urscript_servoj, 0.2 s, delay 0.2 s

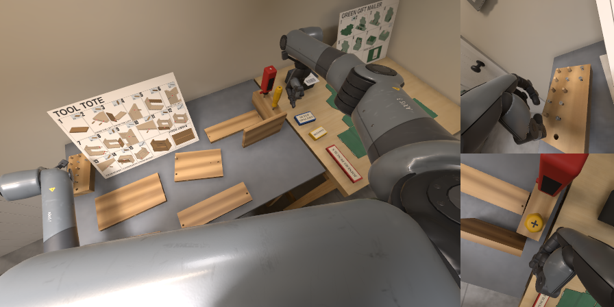R joints 64 39 -65 37 85 -98 9, 574 -353 158, -85 2 -52, 52 1 -85, 0, tips 23 44 80, 24 47 124, 6 44 75, -13 40 67. L joints -12 22 18 97 -1 -61 42, 418 585 63, 2 3 -100, -60 -80 -4, 7, tips 17 -29 107, 25 -63 109, 6 -43 75, -13 -40 67. Torso joints 843. Base. Head -9 62. Camera 113 -10 698, 46 -7 -89, -16 -99 0
servoj([1.1218, 0.6818, -1.1320, 0.6408, 1.4894, -1.7050, 0.1487]) # right
rq_move(255) # right
set_thumb([0.023, 0.044, 0.080]) # right
set_index([0.024, 0.047, 0.124]) # right
set_middle([0.006, 0.044, 0.075]) # right
set_ring([-0.013, 0.040, 0.067]) # right
servoj([-0.2105, 0.3802, 0.3140, 1.6939, -0.0098, -1.0654, 0.7251]) # left
rq_move(236) # left
set_thumb([0.017, -0.029, 0.107]) # left
set_index([0.025, -0.063, 0.109]) # left
set_middle([0.006, -0.043, 0.075]) # left
set_ring([-0.013, -0.040, 0.067]) # left
set_torso([0.843])
set_base([0.000, 0.000, 0.0000])
set_head([-0.1592, 1.0893])

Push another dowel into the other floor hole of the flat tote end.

servoj([1.1222, 0.6806, -1.1323, 0.6385, 1.4894, -1.7046, 0.1473]) # right
set_thumb([0.024, 0.044, 0.080]) # right
servoj([-0.2056, 0.3628, 0.3030, 1.6432, -0.0424, -1.0240, 0.7415]) # left
set_thumb([0.018, -0.029, 0.107]) # left
set_index([0.026, -0.063, 0.109]) # left
